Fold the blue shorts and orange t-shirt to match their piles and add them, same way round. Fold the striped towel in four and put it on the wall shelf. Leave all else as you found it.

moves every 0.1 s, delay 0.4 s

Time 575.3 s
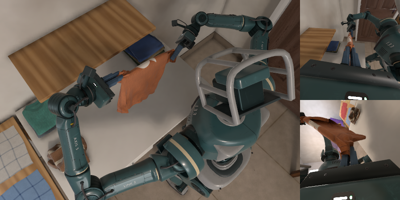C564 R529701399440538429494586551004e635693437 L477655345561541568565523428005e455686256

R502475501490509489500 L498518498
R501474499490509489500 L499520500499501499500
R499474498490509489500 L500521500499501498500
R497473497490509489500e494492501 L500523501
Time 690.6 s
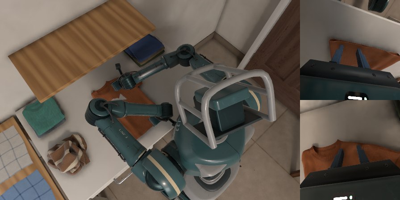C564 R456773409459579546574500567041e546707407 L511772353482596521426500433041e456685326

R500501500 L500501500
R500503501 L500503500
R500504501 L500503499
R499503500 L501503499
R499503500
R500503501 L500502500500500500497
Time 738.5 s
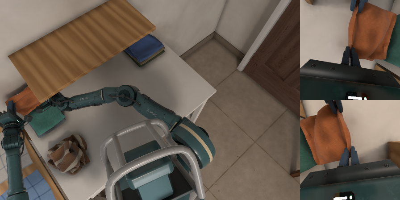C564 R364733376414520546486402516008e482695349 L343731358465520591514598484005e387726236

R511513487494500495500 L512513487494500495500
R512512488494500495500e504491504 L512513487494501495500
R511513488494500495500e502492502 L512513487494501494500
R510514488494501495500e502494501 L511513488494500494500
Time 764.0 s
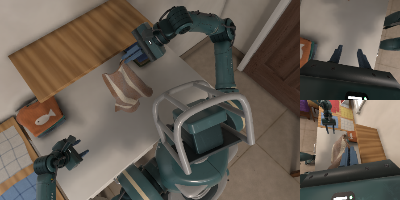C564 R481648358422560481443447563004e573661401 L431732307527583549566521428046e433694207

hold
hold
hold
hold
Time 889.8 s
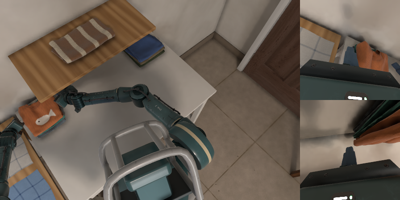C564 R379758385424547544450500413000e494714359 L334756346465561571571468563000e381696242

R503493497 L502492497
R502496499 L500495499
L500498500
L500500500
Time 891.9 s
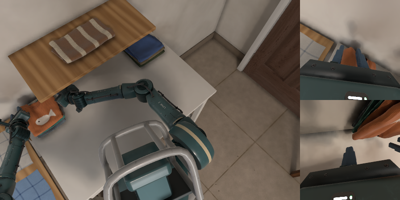C564 R382752382424547544450500413000e498711362 L339748354448550569562467571038e382698246

L500505501
L500505501
L500506501
L500506501
L500506501
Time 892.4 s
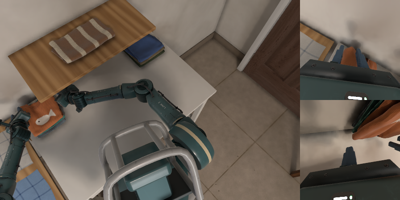C564 R382752382424547544450500413000e498711362 L339749355448550569562467571038e382699246

L499505501
L499505500
L500506500
L500506500
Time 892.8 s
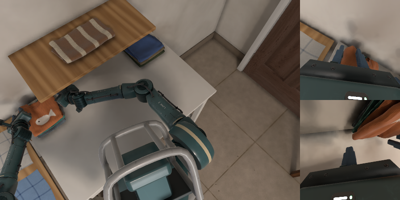C564 R382752382424547544450500413000e498711362 L339752355448550569562467571038e383701247

L500506501
L500506501
L501506501
L501505500
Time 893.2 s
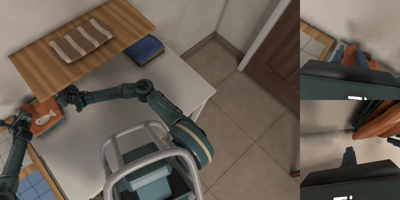C564 R382752382424547544450500413000e498711362 L339754355448550569563467571038e383702248

L501506500
L501506501
L501505502
L501505501
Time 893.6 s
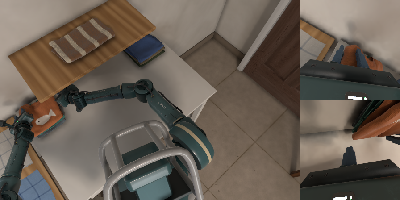C564 R382752382424547544450500413000e498711362 L339757355448550569562467571038e383704248

L501506500
L501506501
L501506501
L501505501
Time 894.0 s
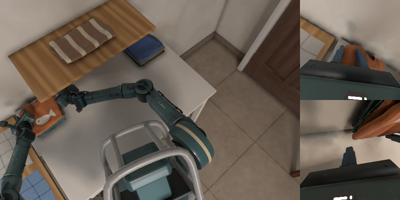C564 R382752382424547544450500413000e498711362 L339759356448550569563468571038e384706249

L501505501
L501505501
hold
hold
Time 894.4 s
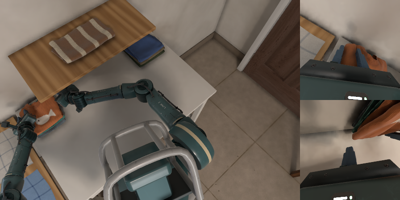C564 R382752382424547544450500413000e498711362 L339761356448550569562467571038e384707250

L500497500
L500492500500500500503
L500487499
L500483498
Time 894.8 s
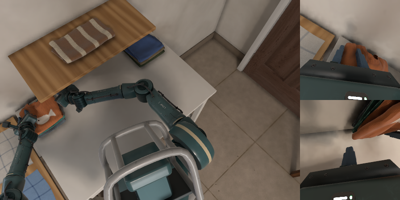C564 R382752382424547544450500413000e498711362 L340762356448550569562467571038e384708250

L500481498
L501484498500500500503
L501486497
L502488495
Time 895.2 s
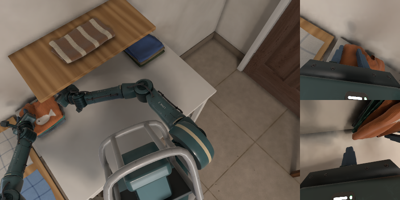C564 R382752382424547544450500413000e498711362 L340757356448550569563467571041e383705248

L503489493
L505490491500500500504
L507490488
L509492486
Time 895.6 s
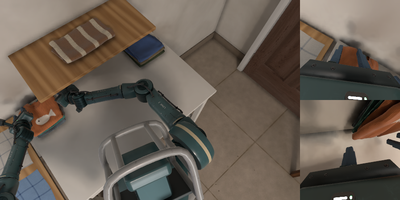C564 R382752382424547544450500413000e498711362 L340751355448550569563467571044e382701246

L510493484
L511494483
L509496485
L507498489500501500503
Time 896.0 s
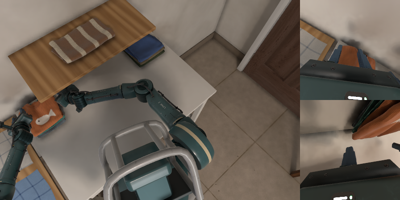C564 R382752382424547544450500413000e498711362 L343747349448550569563467571048e381698240

L504500494
hold
hold
hold
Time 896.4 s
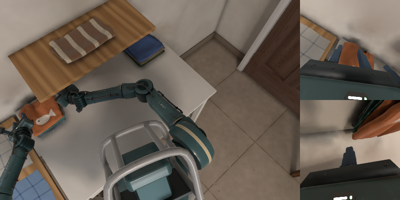C564 R382752382424547544450500413000e498711362 L347745343448550569563467571051e380697232

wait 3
R508499496500500500510 L504498495499500499504
R517498492500500499526 L510497488498500499513
R527497488499501498500 L516494482497500499500
R533496485499501497534 L520493478496500498509
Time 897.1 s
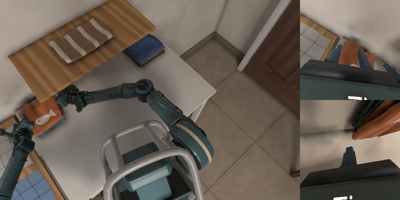C564 R382752382424547544450500413000e498711362 L348745343448550570563467570051e380698232

R537495484498501497500 L522492476496500497500
R538495484498501497530 L522492476496500497507e501489479
R537494484498502497500 L522492476496500496500e502488480
R537494484498502496523 L522492477496501496506e503489481
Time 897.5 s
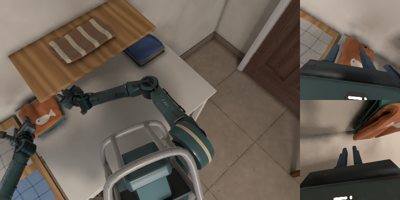C564 R393751377425549544449501414026e506711368 L354743335449554567562469572071e379695225

R538494485497502495500e522489510 L522494477496501496500
R538492486497502496516 L522492478496501496505
R538493486497502495500 L523491479497501495500
R538493486496502495512 L524492481497502495505
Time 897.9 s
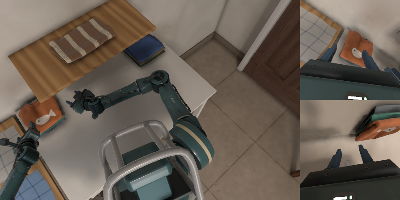C564 R409748370428554544448501415062e517709373 L364739325453560564561470573084e380691216

R538491486496502495500 L524492483497502495500
R538491487496502494510 L525492484497502494504
R538491488496503493500 L526492484497502493500
R538491488496503493503 L526492485497502493500
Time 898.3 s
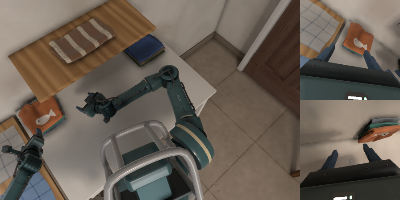C564 R426744364433561543445500416087e527704377 L374736315458566562561470573094e382688208

R531492490497502494500 L522493489498502495500
R522494493497502496500 L515495492499502496500
R511497497498501498500 L507498496
R503499499 L502499499500500499503
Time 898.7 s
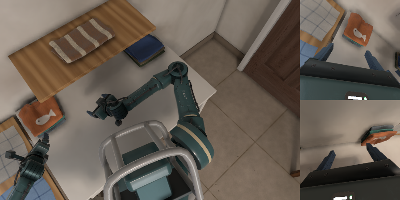C564 R442740358441569542442500418100e536700378 L385732308466572560560467573098e383687203

R500500500
hold
hold
hold
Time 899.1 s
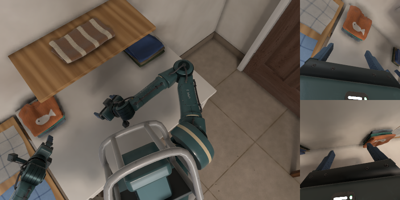C564 R448738356444572541441500419100e539698379 L389731306470574560560466572101e384687201

hold
hold
hold
hold
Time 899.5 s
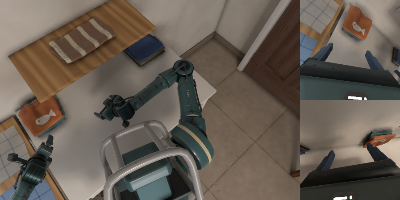C564 R448738356444572541441500419100e539698379 L389731306470574560560466572101e384687201

hold
hold
hold
hold
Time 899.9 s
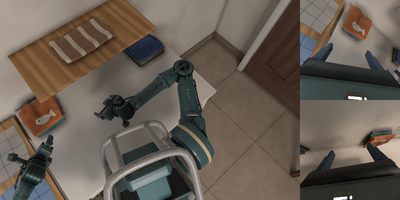C564 R448738356444572541441500419100e539698379 L389731306470574560560466572101e384687201

done
